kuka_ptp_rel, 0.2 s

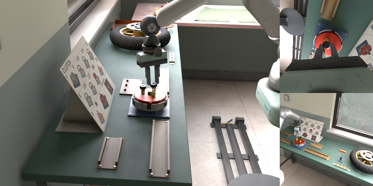R joints -11 39 1 82 2 63 -103, 606 128 135, -7 3 -100, 91 41 -6, 24. Torso joints 487. Base. Camera 586 1380 700, 5 -90 -44, -100 -6 2

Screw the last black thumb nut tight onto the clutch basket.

PTP_REL {A1 4.04, A2 1.55, A3 4.71, A4 -1.82, A5 -0.67, A6 2.20, A7 -18.42}
GRIP(18.2)
